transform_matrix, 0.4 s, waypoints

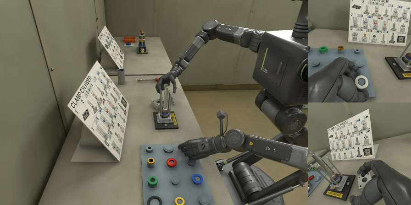R 511 -186 83, 0 85 -53, 100 0 0, 60, tips 15 9 124, 24 84 125, 6 84 125, -10 40 66, -22 39 59. L 473 181 18, 13 -66 -74, -98 -19 -1, 32, tips 15 -14 124, 15 -79 126, 6 -43 74, -10 -40 66, -21 -39 59. Base. Camera 678 780 614, -8 -85 -53, -100 8 2
right matrix: -0.001 1.000 0.001 0.511 0.532 0.000 0.847 -0.186 0.847 0.001 -0.532 0.083; gripper: 0.060; thumb: 0.015 0.009 0.124; index: 0.024 0.084 0.125; middle: 0.006 0.084 0.125; ring: -0.010 0.040 0.066; little: -0.022 0.039 0.059
left matrix: 0.139 -0.981 0.134 0.473 -0.729 -0.193 -0.657 0.181 0.670 -0.006 -0.742 0.018; gripper: 0.032; thumb: 0.015 -0.014 0.124; index: 0.015 -0.079 0.126; middle: 0.006 -0.043 0.074; ring: -0.010 -0.040 0.066; little: -0.021 -0.039 0.059
base: 0.000 0.000 0.000

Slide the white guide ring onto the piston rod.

right matrix: 0.000 1.000 0.001 0.511 0.531 0.000 0.847 -0.186 0.847 0.001 -0.531 0.083; index: 0.024 0.083 0.125; middle: 0.006 0.083 0.125; ring: -0.010 0.041 0.065; little: -0.021 0.039 0.059
left matrix: 0.140 -0.981 0.133 0.473 -0.728 -0.193 -0.657 0.181 0.671 -0.005 -0.742 0.018; gripper: 0.024; thumb: 0.015 -0.020 0.124; index: 0.015 -0.072 0.126; middle: 0.006 -0.043 0.075; ring: -0.010 -0.040 0.067; little: -0.021 -0.039 0.060
